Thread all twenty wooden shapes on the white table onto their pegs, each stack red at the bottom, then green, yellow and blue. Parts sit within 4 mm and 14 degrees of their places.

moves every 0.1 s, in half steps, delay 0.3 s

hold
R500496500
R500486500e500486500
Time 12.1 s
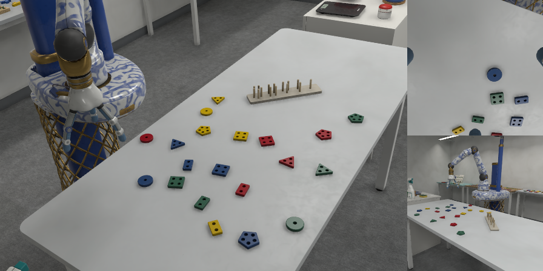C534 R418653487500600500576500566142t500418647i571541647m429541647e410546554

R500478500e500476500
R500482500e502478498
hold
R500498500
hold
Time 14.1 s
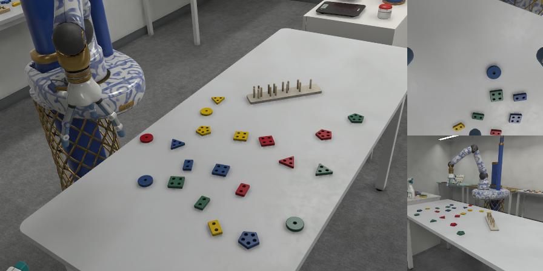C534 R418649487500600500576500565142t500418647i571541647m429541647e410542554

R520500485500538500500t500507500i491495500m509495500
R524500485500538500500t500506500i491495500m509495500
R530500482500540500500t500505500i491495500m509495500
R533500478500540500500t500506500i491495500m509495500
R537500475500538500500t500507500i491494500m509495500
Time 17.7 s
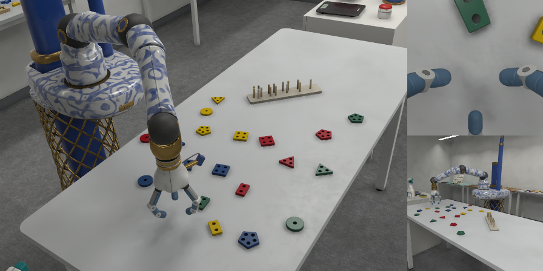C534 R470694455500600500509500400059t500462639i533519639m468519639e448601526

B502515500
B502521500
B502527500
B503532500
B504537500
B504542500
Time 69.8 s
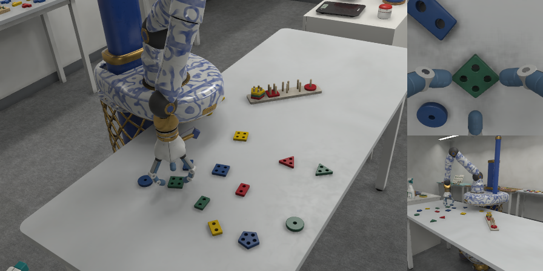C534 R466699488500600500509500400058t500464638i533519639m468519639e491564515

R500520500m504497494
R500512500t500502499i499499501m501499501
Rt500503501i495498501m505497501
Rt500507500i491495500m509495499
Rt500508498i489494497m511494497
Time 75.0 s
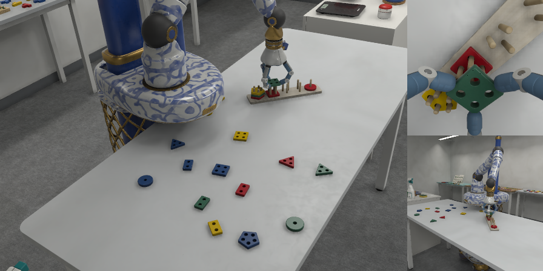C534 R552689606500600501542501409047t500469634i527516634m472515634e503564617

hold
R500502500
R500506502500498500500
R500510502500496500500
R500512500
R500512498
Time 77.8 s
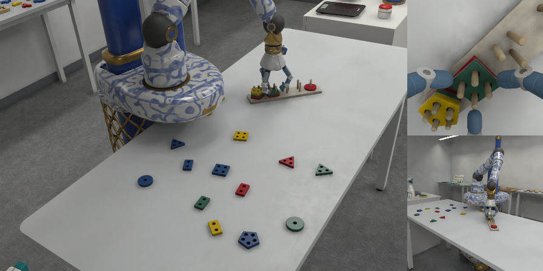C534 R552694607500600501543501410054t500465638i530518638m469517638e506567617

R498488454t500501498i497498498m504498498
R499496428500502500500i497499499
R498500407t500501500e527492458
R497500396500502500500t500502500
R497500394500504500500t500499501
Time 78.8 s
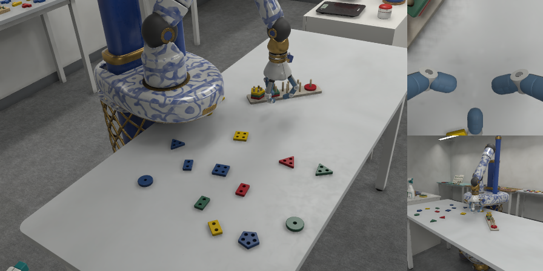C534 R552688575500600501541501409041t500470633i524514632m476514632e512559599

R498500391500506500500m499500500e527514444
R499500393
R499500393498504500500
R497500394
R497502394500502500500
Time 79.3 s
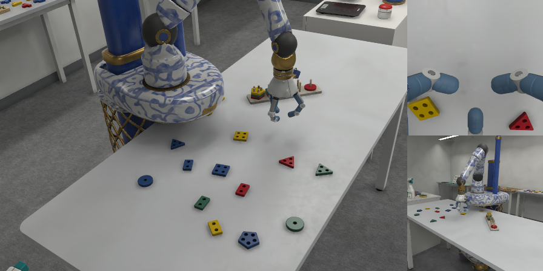C534 R552688543500600501537501407039t500472633i524513632m476514632e520561583

R497516398500502500500
R498536402
R500544419498502498500
R499540446
R498526472e514528480
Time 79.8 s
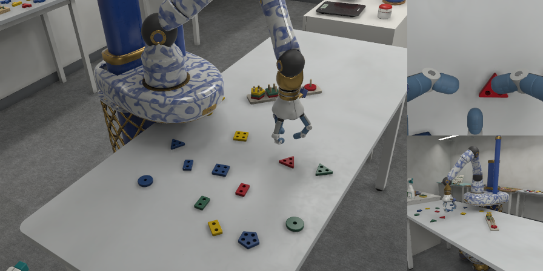C534 R551690515499600501535501406040t500472633i524513632m476514632e525567565

R498512488e509514495
Re502502500
hold
hold
R502508504
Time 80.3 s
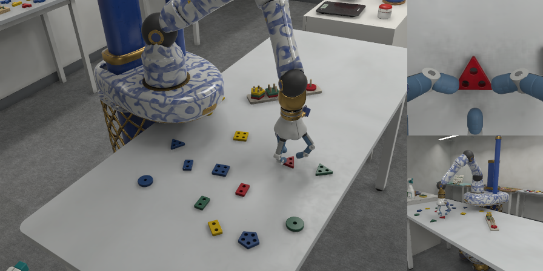C534 R552698505500600500534500406040t500472633i524513632m476514632e530576555

R503516506
R502524504
R501526504
R500524502
R498520500
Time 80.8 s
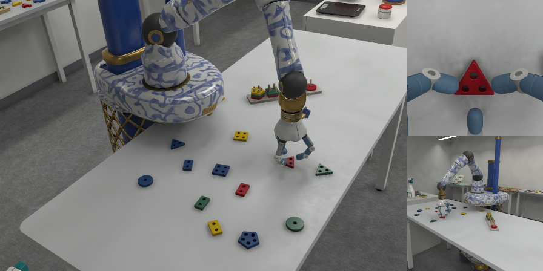C534 R552700505500600500534500406040t500472633i524513632m476514632e530577555

R498512500
hold
Rt500505501i495498501m504497501
Rt500511501i490495501m509495501
Rt500511500m510494500
Rt500501498i497499498m503498498
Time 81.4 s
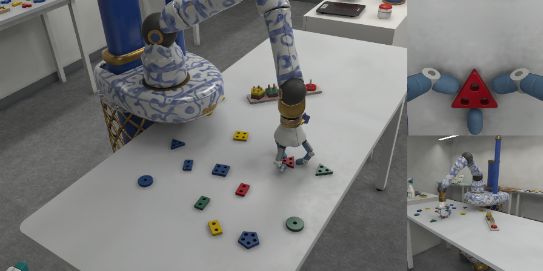C534 R552705505500600500534500406040t500472632i524513632m476514632e532580553

Rt500502496i494497495m506496495
Rt500505495i491495492m509495492
Ri491495495m509495495
Ri492496496m508496496
R502490500t500505498
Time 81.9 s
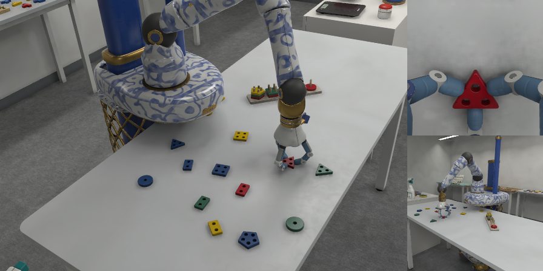C534 R552705505500600500534500406028t500478632i519511632m481511632e532580553

R502474500
R501452508
R503430522
R507432543500502500500
R509454569
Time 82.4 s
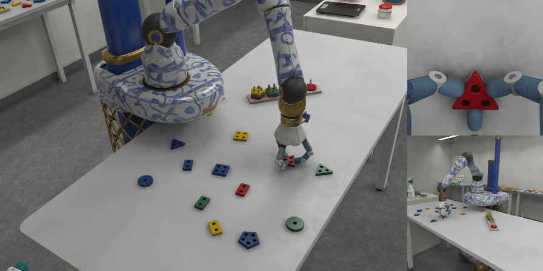C534 R552703505500600500534500406027t500479631i519511631m481510631e531579554

R513478589500504502500e489476572
R514492599e491486576
R515498605500504502500
R515500605500504500500
R515500605500506500500
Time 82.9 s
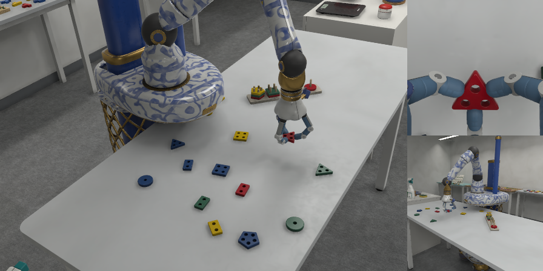C534 R554690520501600500532500405027t500479631i519511631m481510631e526568567

R515500605500506500500
R515500607502506500500
R515500605502508500500
R515500605500508500500e479506571
R515500607500506500500e477510571
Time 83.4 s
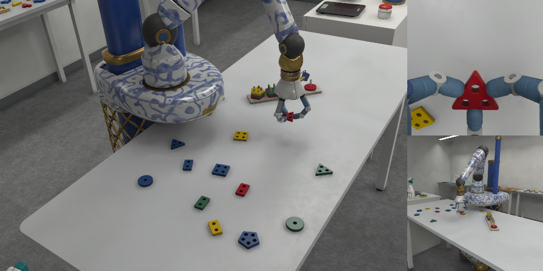C534 R558689548500600499528499404027t500479631i519511631m481510631e522565586

R515500607502506500500e476510566
R517500605502506500500
R517498605500506500500i493495496
R515500605500504500500
R515500601
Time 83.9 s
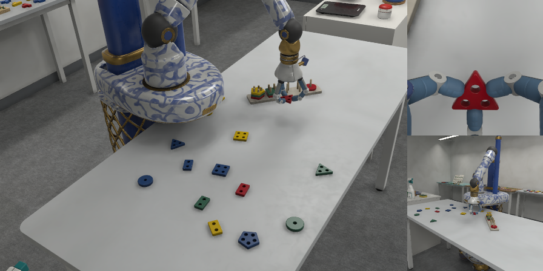C534 R561690576500600500522500402027t500479631i519511631m481510631e516566604

R514500595502502500500
R512500577502504500500
R509500553
R505502528
R501504510
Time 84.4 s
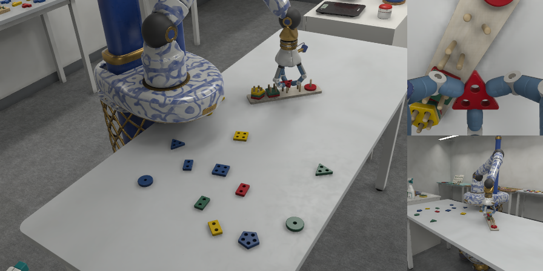C534 R565689604500600500518500402027t500479631i519510631m481510631e509571619

R500506502
hold
hold
hold
R498500500
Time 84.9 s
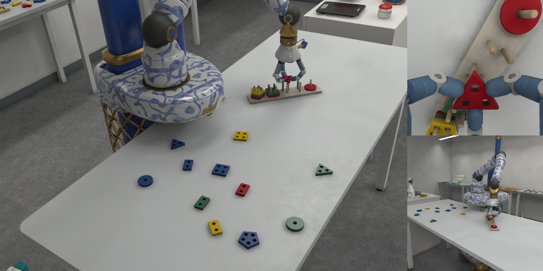C534 R566690611500600500517500401027t500479631i519510631m481510631e508573622

R498506502500502500500
R498510502
R500510502
R500510500
R500510500
R500508498
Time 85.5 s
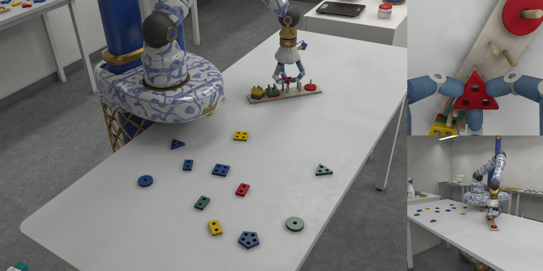C534 R566692612500600500516500401027t500479631i519510631m481510631e508573622

hold
R498500500
hold
hold
hold
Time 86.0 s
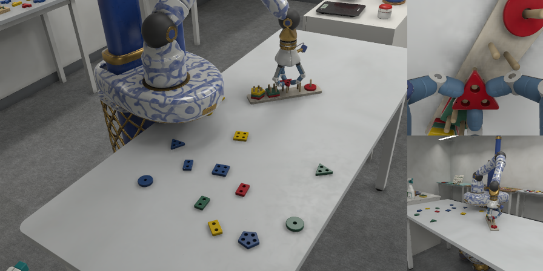C534 R566694612500600500516500401027t500479631i519510631m481510631e509575622

Rt500504498i494497497m506496497
Rt500501499i498499499m502499499
Rt500499500i501500500m499500500
Rt500499500i501500500m499501500
Rt500498500i501501500m499501500
hold
R500496500t500498500i502501500m499501500
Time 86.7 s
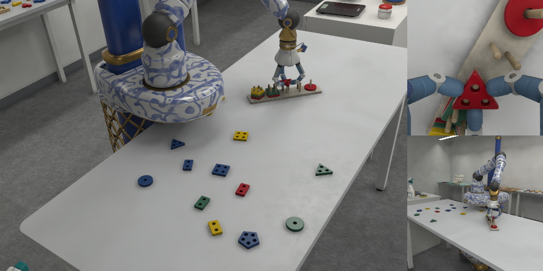C534 R566694612500600500516500401029t500478632i520510631m480511632e509575622

R500484500t500496500i504502500m496502500
R500474498t500496501i504503501e488488502
R496478486500496500500m497502501e490486497
R489486473500488500500t500498501
R479494448500478500500
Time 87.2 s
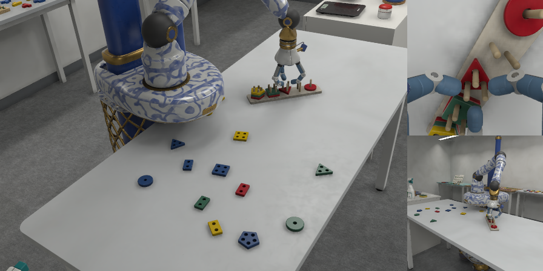C534 R566692612500600500516500401034t500475632i522512631m478512632e509574622

R470498425500472500500m499501500
R462498410500470500500
R459498402500470500500
R459498398500470502500e516472437
R459500400500470502500
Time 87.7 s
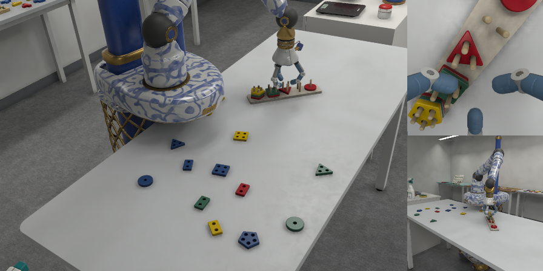C534 R563689604500600501527500404041t500471633i525514632m476514633e509568616

R461500400498468500500
R459500400498468500500
R459498400500470502500
R459498400500470502500
R459500400500468500500
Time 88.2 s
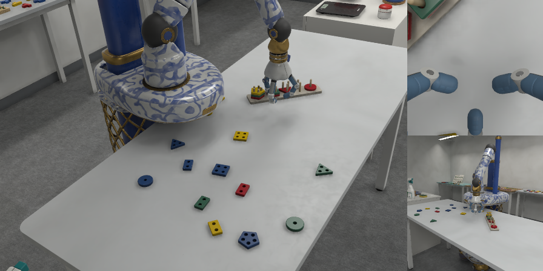C534 R553689578500600501552501415042t500471633i525514632m475515632e513559598

R461500400498468500500e505492425
R461500400498470500500e501496429
R461500402500470500500
R459500400500470500500
R461500398500470500500
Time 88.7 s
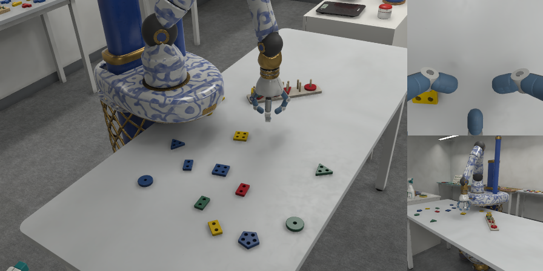C534 R541689548500600501576500436042t500471633i525514632m475515632e515555575

R461500400498470502500
R459500400498468502500
R461500402500468500500
R461500400500470500500e484512434
R461500400500470500500e484516438
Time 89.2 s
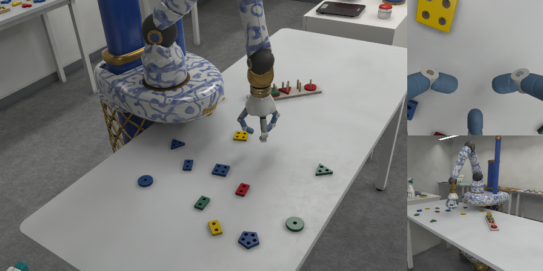C534 R532689523500600501590500456042t500471633i525514632m475515632e512555554

R461504402498470500500e482520436
R462520406498470498500e483528430
R467536415500472498500e485538427
R476540437500476500500e491538441
R485532462498482500500e493528461
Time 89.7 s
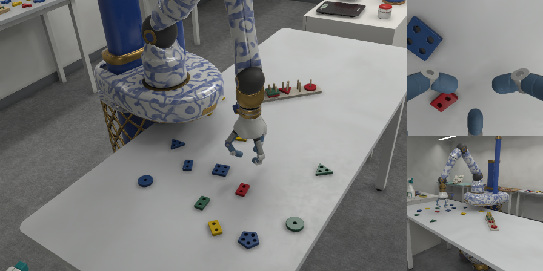C534 R521690494500600501599500486042t500471633i525514632m475515632e507559536

R494516483
hold
R500500500
hold
hold
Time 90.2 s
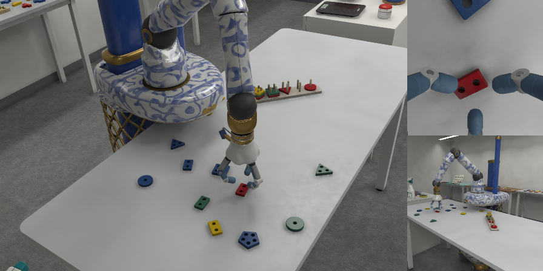C534 R515698479500600500600500505042t500471633i525514632m475515632e505567522

R502508500
R502516500
R502524498
R502528500
R500526500
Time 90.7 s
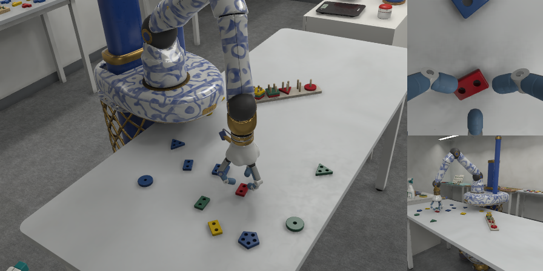C534 R515699479500600500600500505042t500471633i525514632m475515632e505567522

R498520500
R500512500
hold
Rt500503500i498499501m502499501
Rt500509501i493496501m507496501
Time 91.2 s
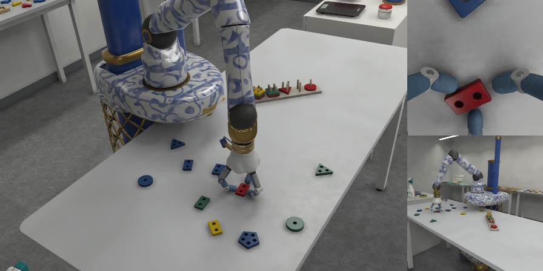C534 R516705479500600500600500505042t500471632i525514632m475515632e506572518

Rt500501500i499500500m501499500
R500502500t500504498i495497497m505497497
Rt500506496i492495495m508495495
Rt500507497i490495495m510494495
hold
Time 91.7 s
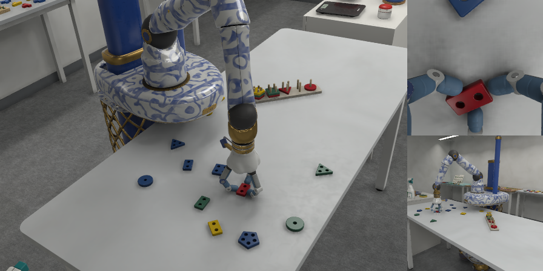C534 R516705479500600500600500505033t500476632i521512632m478513632e506572518

Rt500507497m508494496
R500496500t500505498i498499500m504496499
R500482500
R501462504m504495498
R506438515
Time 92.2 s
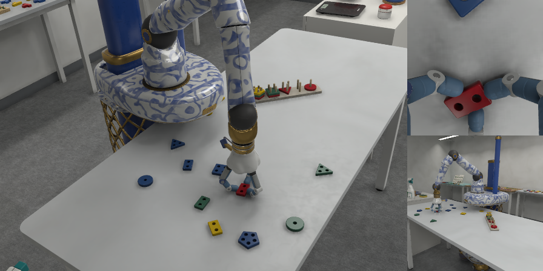C534 R516705479500600500600500505026t500477632i517509629m482512630e506572518

R514426532500496500500
R528444559500492500500t500505497m505494497
R539472582500490502500t500506497i496498498m506494496
R546490595502488502500t500507496i495497497m507493495
R547496601502486500500t500505497i498499499m504494497e522482562
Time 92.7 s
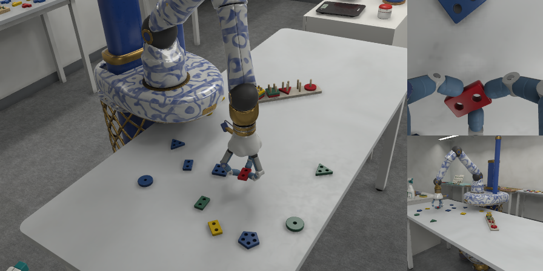C534 R518692484501600499600499507027t500477632i517510630m481512631e504563526

R545500601500486500500
R547500603500486500500
R547500603502486500500
R547500601502484500500
R547500601500484500500
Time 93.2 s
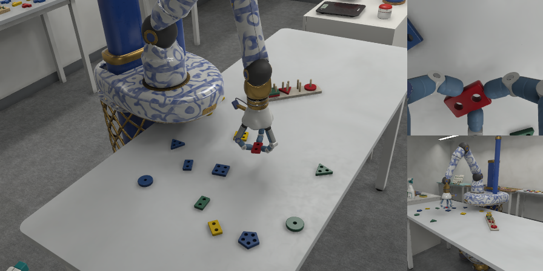C534 R530690510500600499598500518027t500477632i517509630m481511631e509556542

R547500603500486500500
R547498603502486500500
R549498601502484500500
R549500601502484500500
R547500601500486500500e511510571
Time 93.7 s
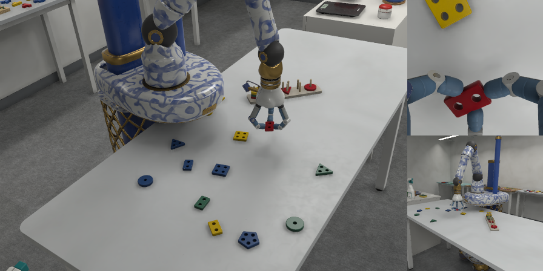C534 R542690537500600499595500531027t500477632i517509630m481511631e513555559

R547500601500486500500e509512573
R547500603502486500500e506514566
R549500601502484498500
R549500601502484498500
R547500601500486500500i499499500m503494498
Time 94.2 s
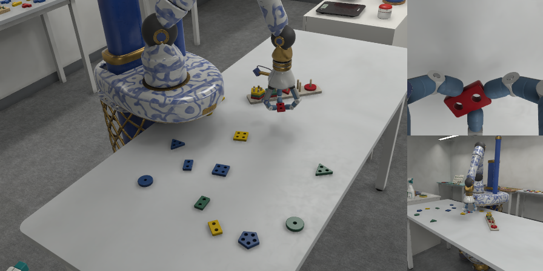C534 R555690565499600499590501544027t500477632i517509630m481511631e516557578

R547500603500486500500t500506496
R547500603502486500500
R547500601502486500500
R546500595502486498500e505532552
R541500588502488498500e504534548
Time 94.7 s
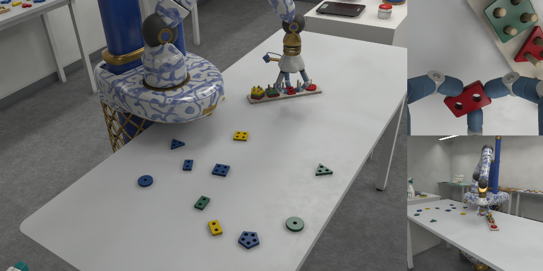C534 R567690592499600499583501556027t500477632i517509631m480511631e517562594

R531500567e504526532
R519500540500496500500i498499499m504493497
R510504517
R505506505
R500504500502500498500
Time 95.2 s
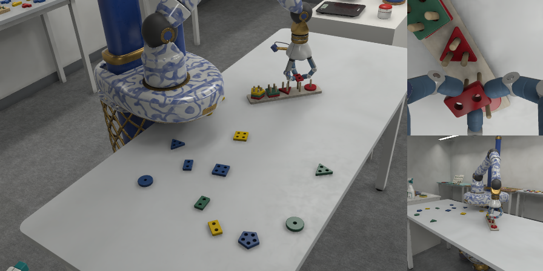C534 R577690614499600500577500563027t500477632i517510631m480511631e519571606

hold
hold
hold
hold
R499502496
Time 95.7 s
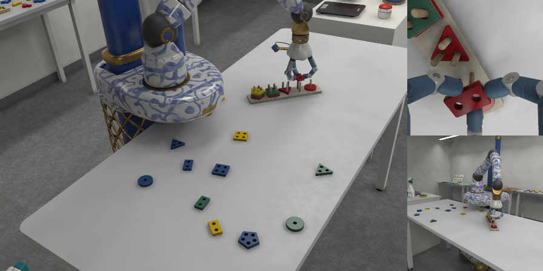C534 R578691616500600500577500564027t500477632i517510631m480511631e519572607

R499504492500498500500
R499508490
R499510494
R498510498t500507496i500499500
R498510500
R500510500
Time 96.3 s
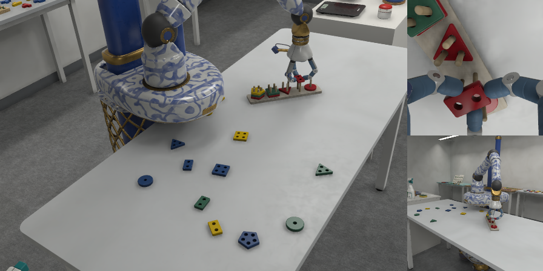C534 R578692614500600500576500565027t500477632i517510631m480511631e520572606

hold
hold
hold
hold
Rm504495497
